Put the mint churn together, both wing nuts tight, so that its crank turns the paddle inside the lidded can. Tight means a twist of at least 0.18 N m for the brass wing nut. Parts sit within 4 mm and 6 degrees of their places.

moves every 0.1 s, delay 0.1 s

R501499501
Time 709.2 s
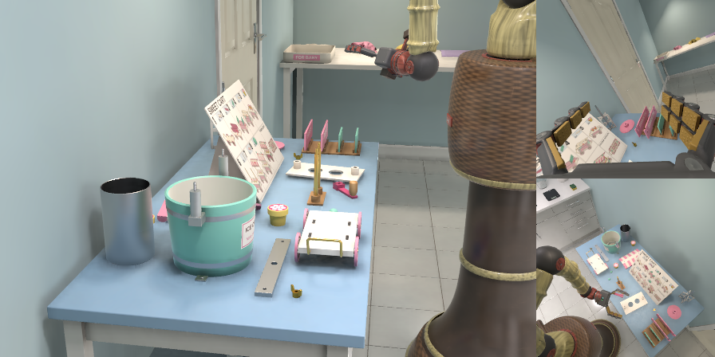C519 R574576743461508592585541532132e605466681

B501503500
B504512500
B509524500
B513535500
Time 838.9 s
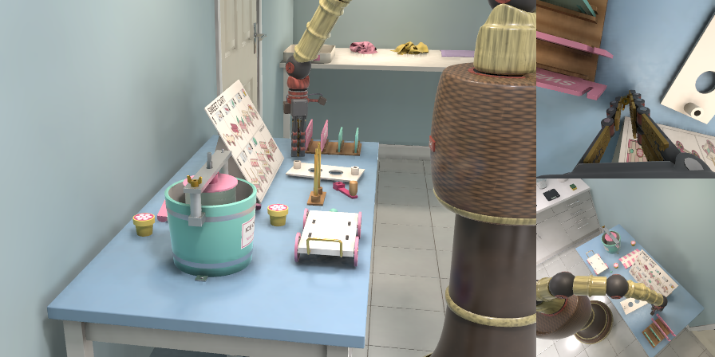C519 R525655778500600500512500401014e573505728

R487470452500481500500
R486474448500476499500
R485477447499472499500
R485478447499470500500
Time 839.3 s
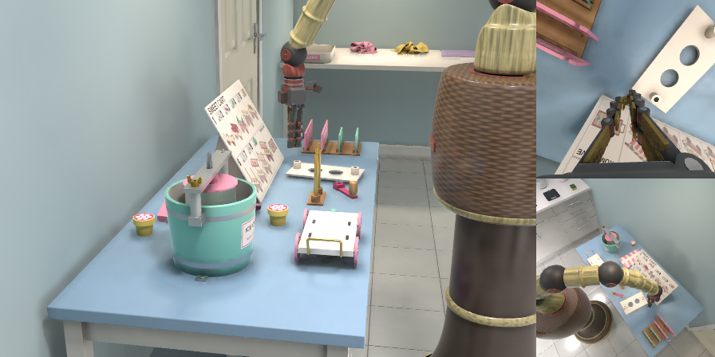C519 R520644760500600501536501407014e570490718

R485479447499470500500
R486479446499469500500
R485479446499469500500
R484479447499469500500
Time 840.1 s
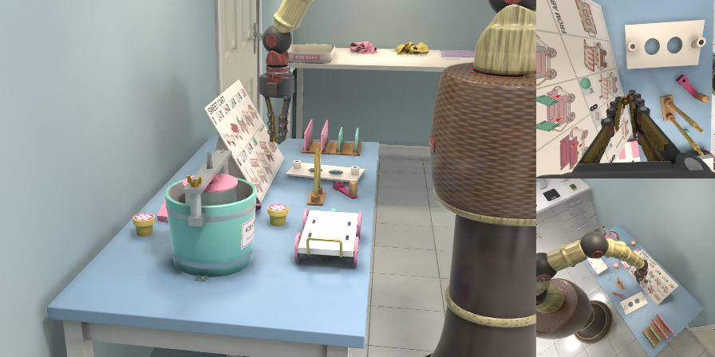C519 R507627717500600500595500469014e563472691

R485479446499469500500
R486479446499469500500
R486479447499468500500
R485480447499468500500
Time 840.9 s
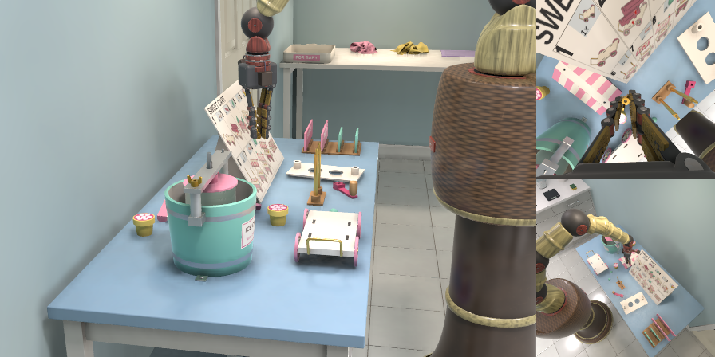C519 R493612673500600501583500556014e561462664

R485480447499469500500
R485480448499470500500
R485481448499471500500
R485483449499473500500
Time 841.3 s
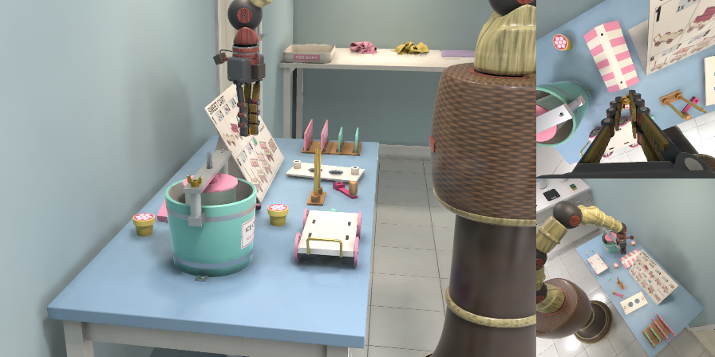C519 R486604651500600500550500586014e561459651

R487487452499477500500
R488490457499482501500
R491496465499488501500
R493500472499492500500
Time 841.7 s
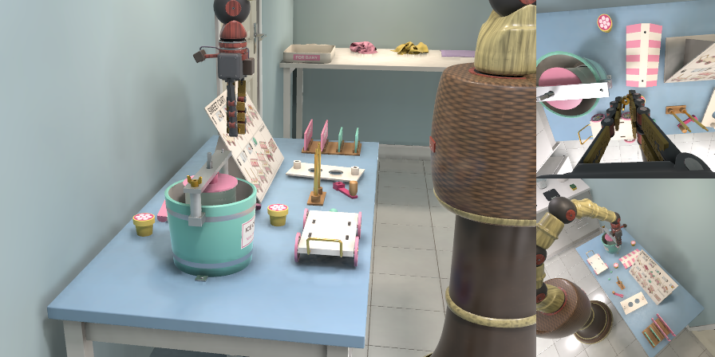C519 R480599630500600500519500598014e560460641

R495503481499496500500
R497505488
R499504496
R501500500500500501500
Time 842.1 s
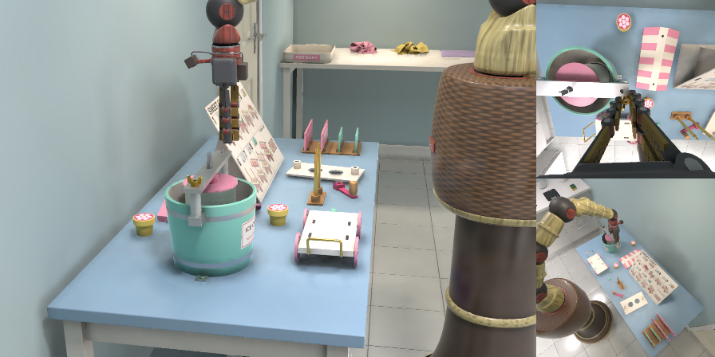C519 R477601621500600500511500599014e558464636

hold
Re490501497
Re489502497
hold
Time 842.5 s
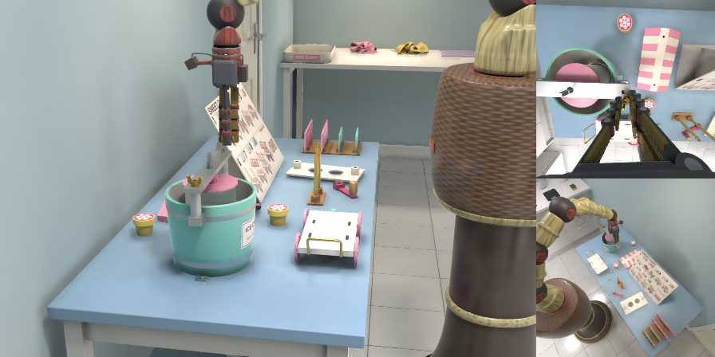C519 R477601620500600500511500599014e558464636

hold
Re491503498
Re491503498
Re491503498
hold
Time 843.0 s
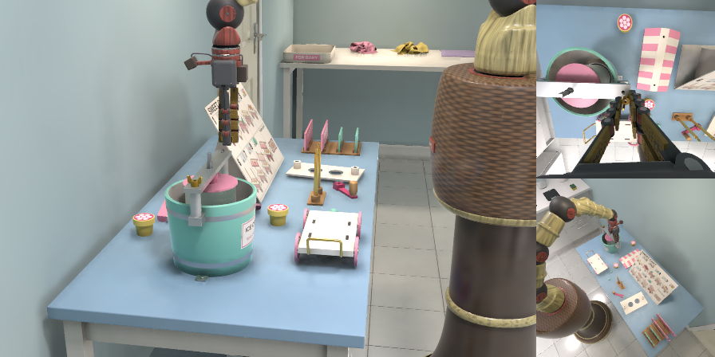C519 R477601620500600500511500599014e558464636

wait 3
R502498502
R502498503
Re491503499
hold
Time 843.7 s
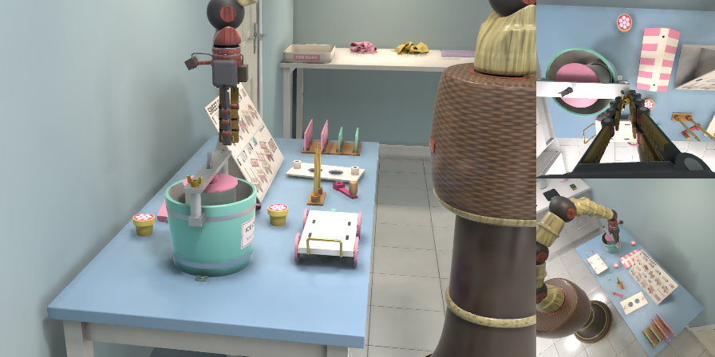C519 R477601621500600500511500599014e558464636

hold
hold
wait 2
R496500499
R491503496
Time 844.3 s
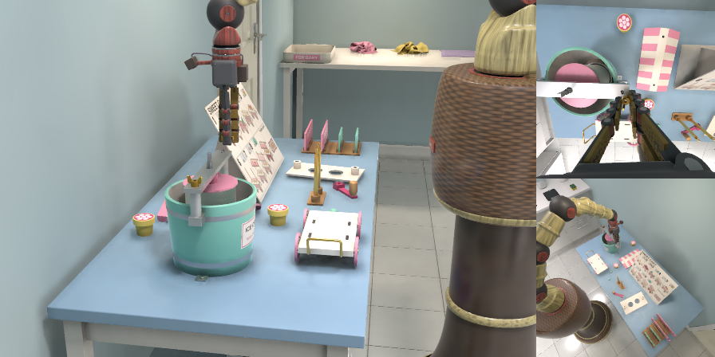C519 R477601621500600500511500599014e557463636

R492505496
R497504499
R501503501
R502502501
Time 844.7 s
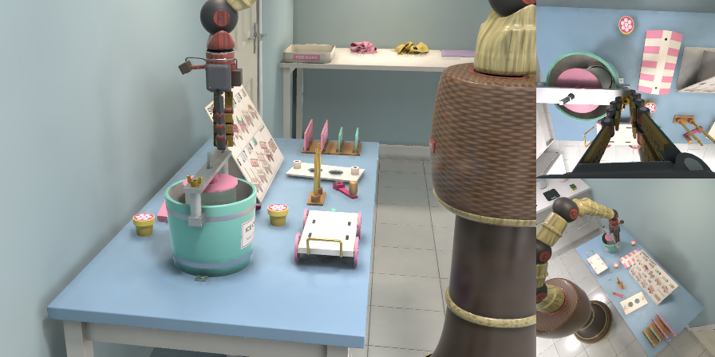C519 R474604619500600500511500599014e555467635

R502502501
hold
hold
R501501501
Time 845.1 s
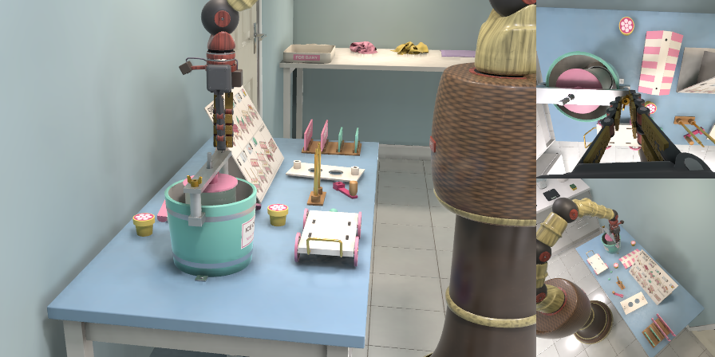C519 R474604619499600500511500599014e555467635

R500501501
hold
R501501500
R503501499
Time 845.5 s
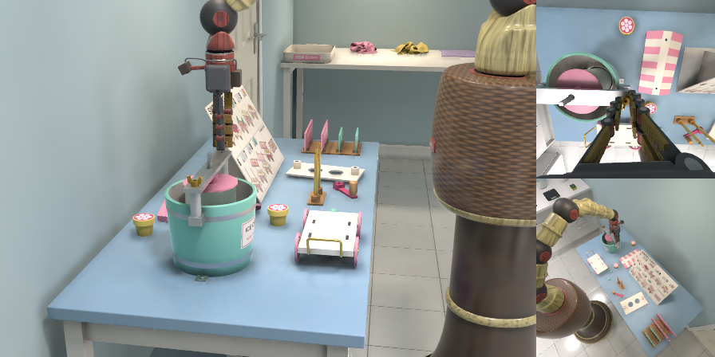C519 R474604619500600500511500599014e554467635

R504501499
R505501500
R506501501
R505501503
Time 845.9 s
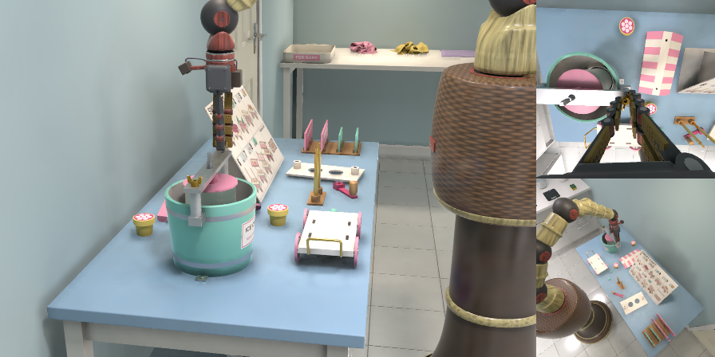C519 R474604619499600500511500599014e555467634

R504501504
R503501504
R501501504
R499499503
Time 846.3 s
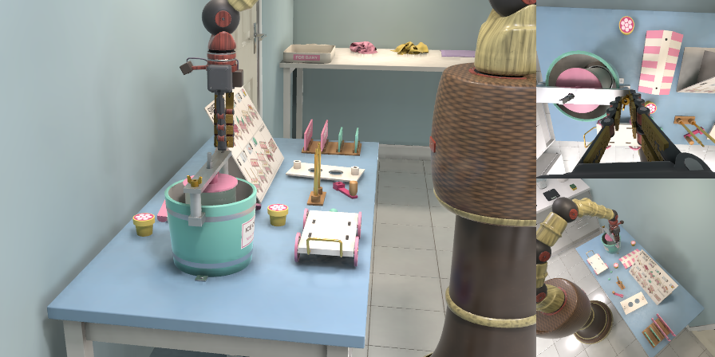C519 R475604620500600500511500599014e555467635

R498497502
R498497501
hold
R498497500
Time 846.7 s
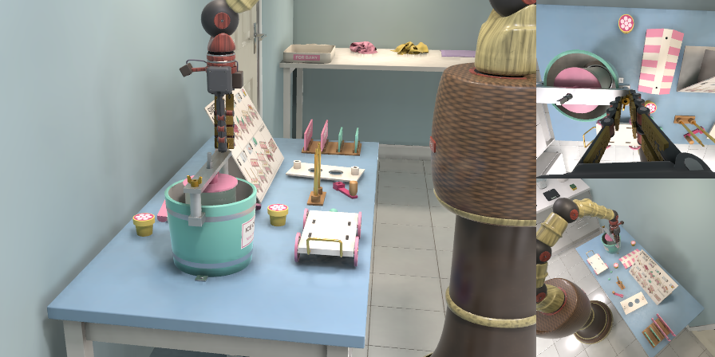C519 R474605620500600500511500599014e554468635

R499497500
R500498500
R500499501
R500500501
hold
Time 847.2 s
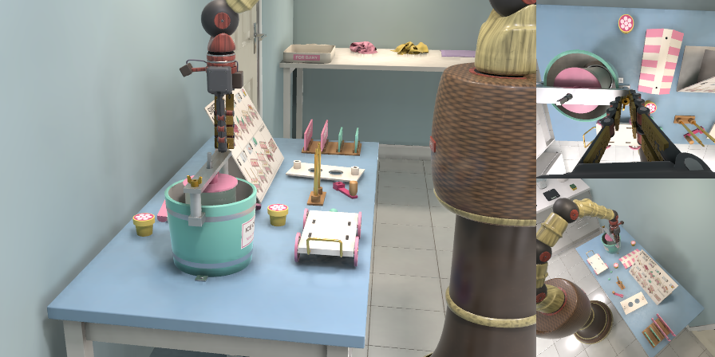C519 R474605620500600500511500599014e554468635

hold
hold
R501500501500503501500
R501500501500522501500
R501500501500544500500
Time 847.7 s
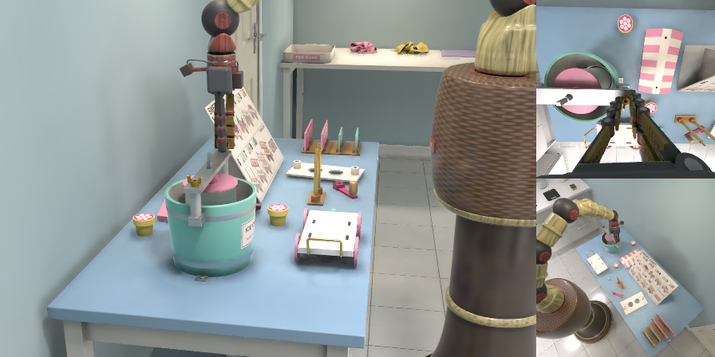C519 R474605620500600500515500599014e554468635

R501500501500556500500
R501500501500558500500
R501500502500558501500
R501500502500559501500
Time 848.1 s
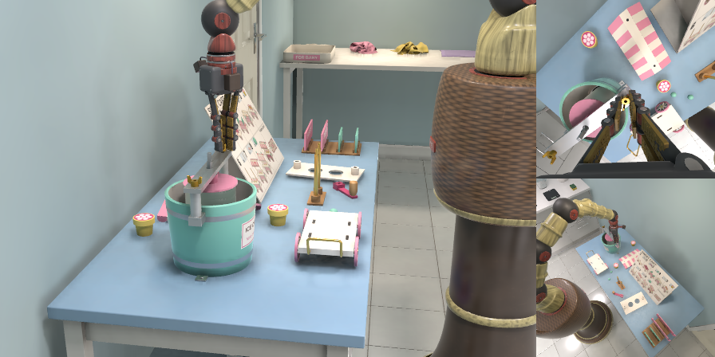C519 R474605619500600500580500560014e555468635

R501500502500559500500
R501500502499559500500
R501500502499558500500
R502500502500558500500
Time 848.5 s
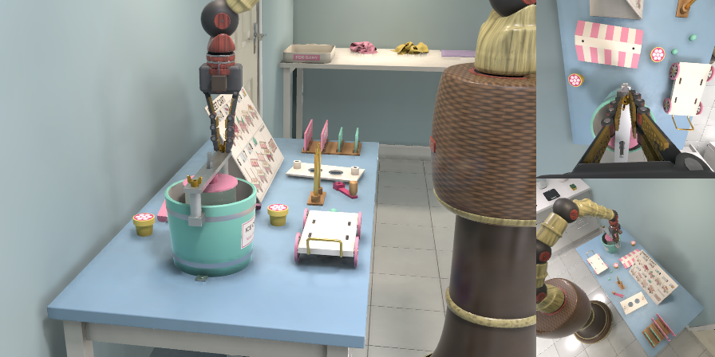C519 R474605619500600500598500482014e555468635

R502500502500558500500
R502499502500559500500
R502499502500559500500
R502499502500559500500
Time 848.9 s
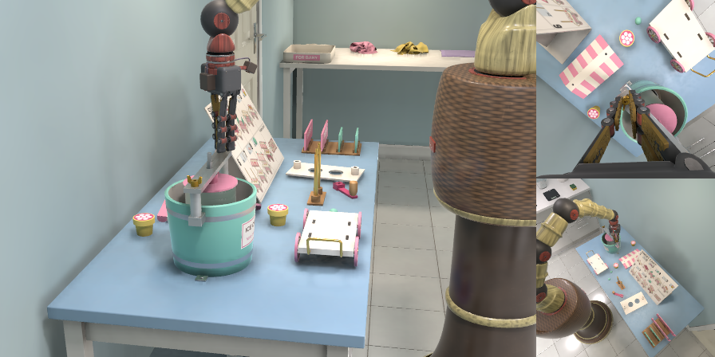C519 R474605620500600500553500415014e555468635

R503499502500558500500
R503499502500558500500
R503499502500558500500
R503499502500558500500
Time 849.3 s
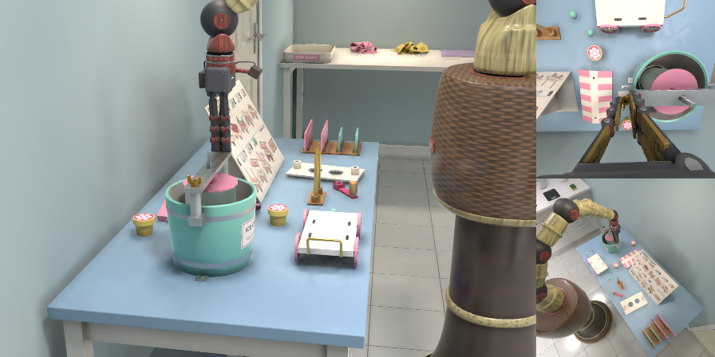C519 R474605620500600500474500404014e555468635

R503499501500557500500
R503499501500557500500
R503499501500558500500
R503499501500558500500
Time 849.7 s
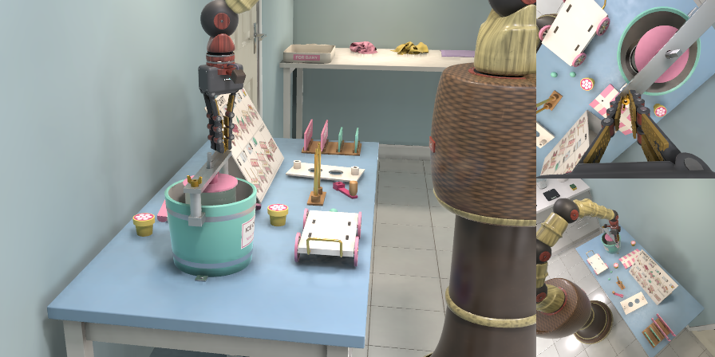C519 R474605620500600500411500453014e555468635

R502499501500558500500
R502499501500558500500
R502499500500558501500
R502499500500558501500
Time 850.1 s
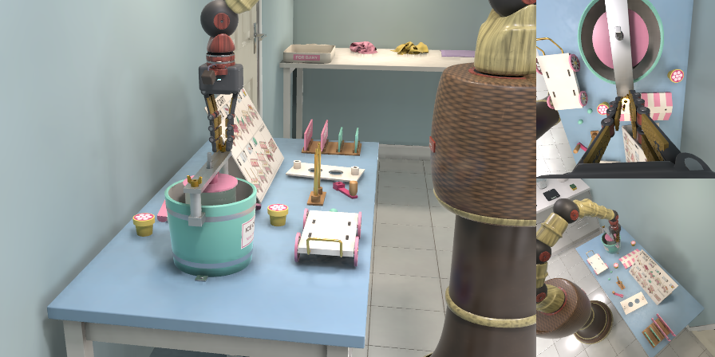C519 R474605620500600500406500534014e555468635

R502499500500558500500
R501499500499554500500
R501497501499535500500
R501495501
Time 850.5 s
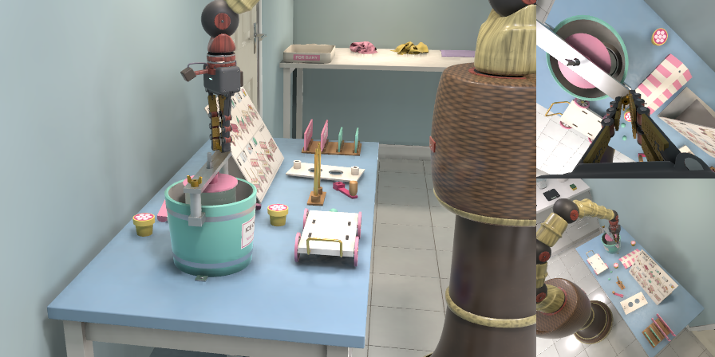C519 R474605620500600500457500590014e555468635

R501494501500502500500
hold
hold
R501496501500499501524
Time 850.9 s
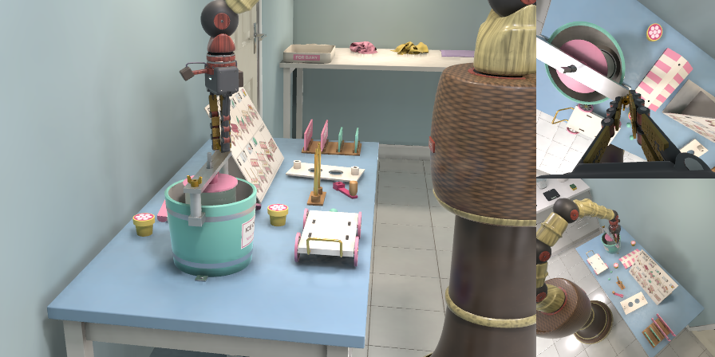C519 R474605620500600500461500592014e555468635

R501497501
R501498501500498500500
R501498501500495500500
R501498501500486500500
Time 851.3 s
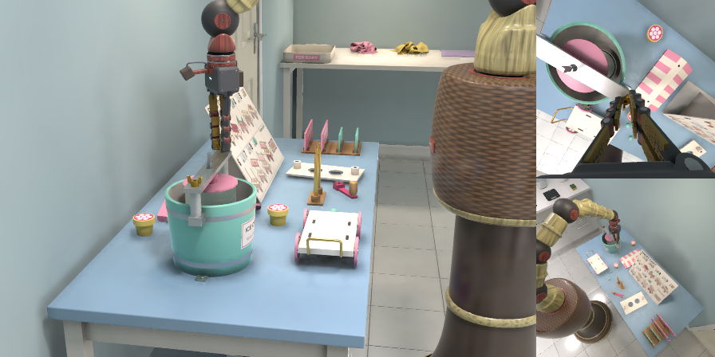C519 R474605620500600500459500591017e555468635

R502499501500476500500
R501499501500462500500
R502499501500451500500
R502498501500445500500
